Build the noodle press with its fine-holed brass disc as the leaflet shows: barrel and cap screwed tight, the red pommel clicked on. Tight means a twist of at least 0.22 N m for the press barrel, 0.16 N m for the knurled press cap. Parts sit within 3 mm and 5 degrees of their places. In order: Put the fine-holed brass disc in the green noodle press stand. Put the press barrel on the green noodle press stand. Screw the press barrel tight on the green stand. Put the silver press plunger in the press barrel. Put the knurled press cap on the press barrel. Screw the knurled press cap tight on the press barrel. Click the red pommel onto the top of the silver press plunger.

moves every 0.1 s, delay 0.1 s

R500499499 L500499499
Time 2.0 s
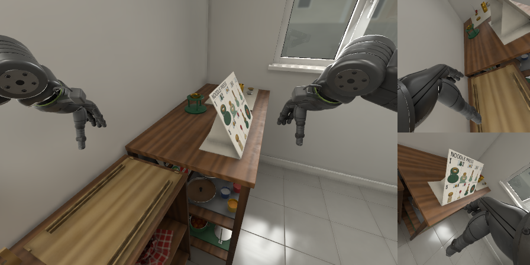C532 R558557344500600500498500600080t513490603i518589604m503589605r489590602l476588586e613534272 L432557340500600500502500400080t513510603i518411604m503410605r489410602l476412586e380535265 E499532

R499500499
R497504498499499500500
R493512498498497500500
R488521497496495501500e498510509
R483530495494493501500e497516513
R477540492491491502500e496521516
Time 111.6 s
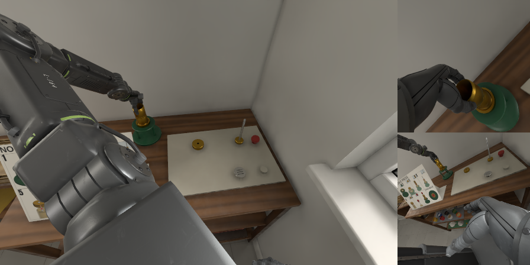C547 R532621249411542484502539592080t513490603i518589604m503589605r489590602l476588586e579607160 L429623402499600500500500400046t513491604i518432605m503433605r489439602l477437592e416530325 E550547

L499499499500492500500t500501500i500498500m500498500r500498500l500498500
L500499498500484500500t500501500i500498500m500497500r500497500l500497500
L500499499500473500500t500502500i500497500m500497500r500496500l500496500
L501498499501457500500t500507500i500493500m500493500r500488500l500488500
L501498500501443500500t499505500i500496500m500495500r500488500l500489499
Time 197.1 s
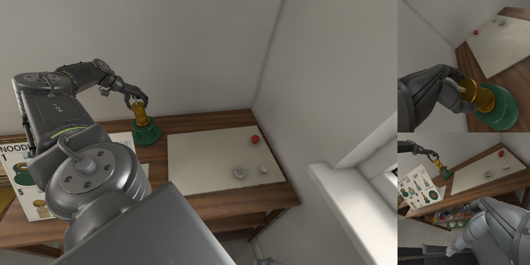C547 R532621249411543484502538592080t513490603i518589604m503589605r489590602l476588586e579607160 L429620402500600500404500474051t513492605i521428605m504428605r492466548l482466544e415556329 E550547

L501498499500510500500
hold
hold
hold
Lt500469493i498517498m501515497r500499500l500499499
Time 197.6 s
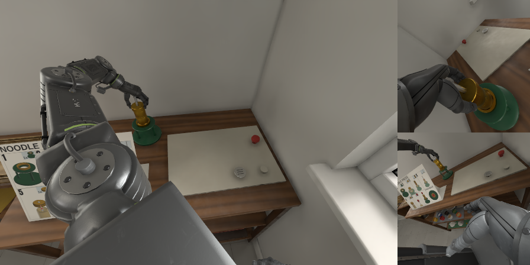C547 R532621249411543484502539592080t513490603i518589604m503589605r489590602l476588586e579607160 L429620402500600500400500491051t513492605i521428605m505428605r492466548l482466544e422556334 E550547

L501499499500499500500t500488499i499507500m500506499
Lt500501500i500499500m499500500r500501500l500501500
L501499499500498500500m499499500r500501500l500501501
L500499499500496500500t500501500i500498500m500498500
L500499499500492500500i500497500m500497500
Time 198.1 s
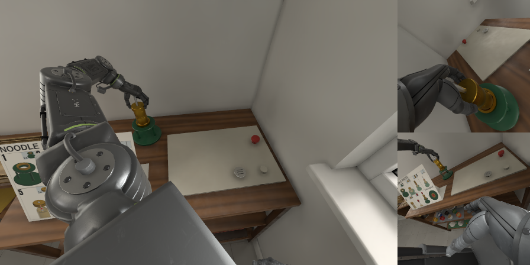C547 R533621249411542484502539592080t513490603i518589604m503589605r489590602l476588586e579607160 L429620402500600500400500491055t513495605i521427605m504428605r492466548l482466543e421556334 E550547

L500499498500484500500t500504500i500495500m500495500r500500501
L500499498500475500500t500508499i500492500m500492500r500500503l501501503
L500499497500460500500t499506499i499495500m501495500r500501503
L499498498501447500500t499502500i499499500m501499500r500499504
L499497498501438500500t500499500i499502500r500500504l500500501
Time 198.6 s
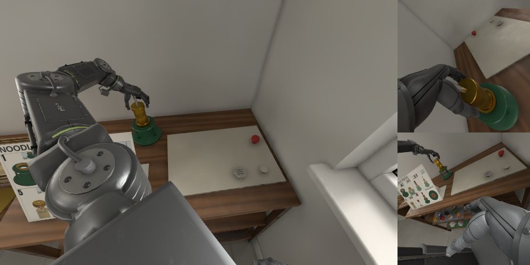C547 R532621249411542484502539592080t513490603i518589604m503589605r489590602l476588586e579607160 L429621402499600499406498465070t513503604i521419606m505420605r492467551l482467546e413555327 E550547

L500495499502436500500t500498501l500500501
L501495499503443499500l500500501
L503496499503452499500t500499500r500500501l500500501
L504497499503459499500l500500501
L505499498501462498500l500500501
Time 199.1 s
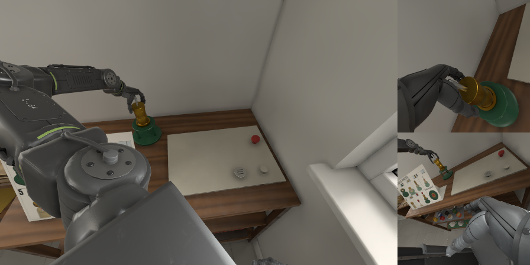C547 R533621249411542484502539592080t513490603i518589604m503589605r489590602l476588586e579607160 L428620402498600499463498407067t513501605i520421606m505421605r492467555l482467548e406542317 E550547

L505500498501460498500l500500501
L503500499501457499500l500500501
L500498500502451500500l500500501
L499498501502444501500
L499497501502442501500
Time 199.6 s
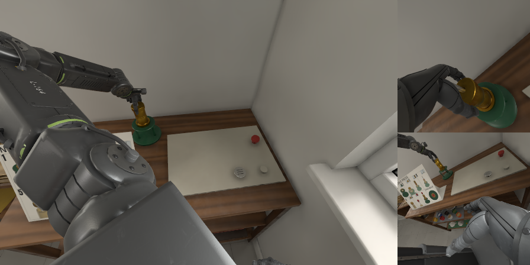C547 R532621249411542484502539592080t513490603i518589604m503589605r489590602l476588586e579607160 L429620402500600498520498402067t513501604i520421606m505421605r492467555l482467549e411534322 E550547

L500498500502448501500
L500498499501461501500
L500499498500477501500
hold
hold
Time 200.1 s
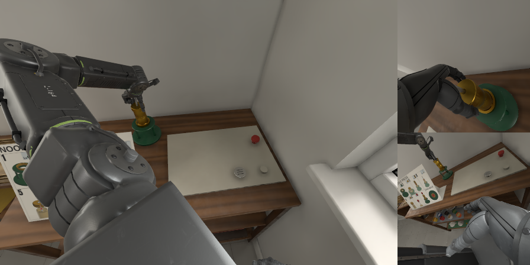C547 R532621249411542484502539592080t513490603i518589604m503589605r489590602l476588586e579607160 L429620402500600500574500433067t513501604i520421606m505421605r492467555l482467550e415540327 E550547

hold
hold
Lt500496500i500502500m500503500
L500498499t500494500i500504500m500505500
L499498498500501500500t500494500i500504500m500505500
Lt500494500i500504500m500505500
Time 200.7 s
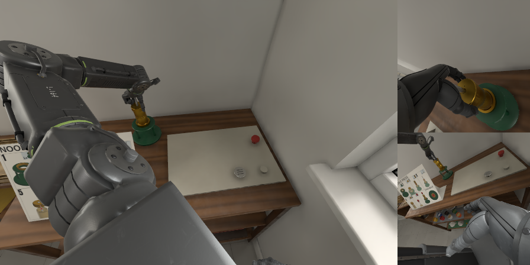C547 R532621249411542484502539592080t513490603i518589604m503589605r489590602l476588586e579607160 L429620402500600499576500436061t513498604i520423606m505423605r492467555l482467550e415541328 E550547

Lt500499500i500504500m500505500
L500499499501501500500i500504500m500501500
L500499499t499498500i500499500
Lt500483499i500505500m500507499r500499499
L500498498500501500500t502469495i499513499m500514497r500500498l500500498
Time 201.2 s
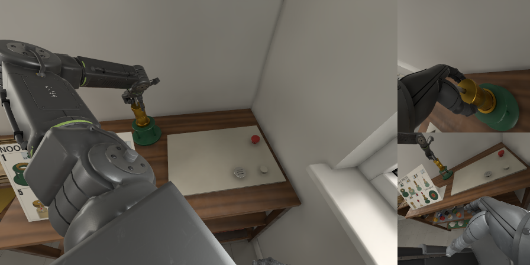C547 R532621249411542484502539592080t513490603i518589604m503589605r489590602l476588586e579607160 L429620402500600499576500435056t513496604i520427605m505427605r492467555l482467550e415541327 E550547

L500499499500503500500t503461491i499519498m499519496r500500497l501500498
L499499499500509500500
L499498499500517500500t503461489i499520497m500520495r500500498l501499498
L499499499500522500500r500500498l500500498
L500499499500525500500r500500498l500500498
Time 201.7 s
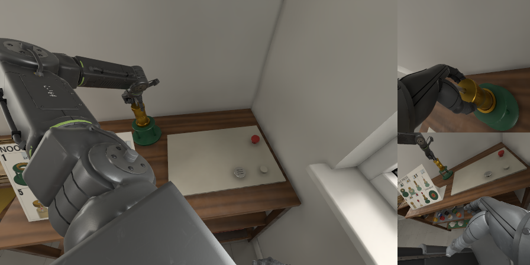C547 R532621249411542484502539592080t513490603i518589604m503589605r489590602l476588586e579607160 L429620402500600499570500428051t513493605i520428605m504429605r492466552l483467547e414539327 E550547

L500499499500526500500
L500498499500527500500r499500498l500500498e493491489
L500498499501527499500
L500498499501527499500
L500498499501526500500
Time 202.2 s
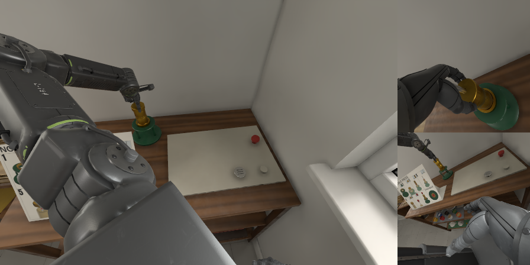C547 R532621249411542484502539592080t513490603i518589604m503589605r489590602l476588586e579607160 L429620402499600499540499408051t513493605i520429605m505429605r492467549l482467544e412535323 E550547

L500498499500526500500r500499499l500499499
L500499499500526500500
L500499499500527500500
L500499499501527500500
L500498499501526500500
